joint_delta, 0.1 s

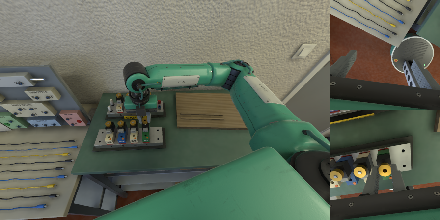R joints 81 28 -79 118 -94 100 -75, 459 -56 128, -1 0 -100, -29 -96 1, 23. L joints 7 99 17 123 111 -104 36, 382 449 289, 0 0 -100, 0 -100 0, 110. Torso joints 621. Base. Head -20 49. Camera 127 -25 559, 62 -23 -75, -34 -94 0

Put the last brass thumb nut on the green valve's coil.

R494503497502489493508477 L499501500500500501500500 B500500500
